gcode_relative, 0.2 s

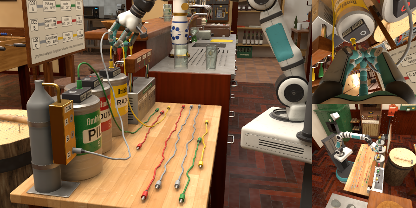R 712 235 384, 58 18 -80, 71 37 60, 10, tips 0 -12 142, 12 -4 143, 10 9 144, -9 9 143, -11 -4 143. Base. Camera -281 1355 547, 56 -79 -27, -82 -58 0

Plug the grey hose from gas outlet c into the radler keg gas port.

G91 G1 X14.6 Y16.6 Z-14.5 A3.6 B-0.9 C-2.6 S0.0
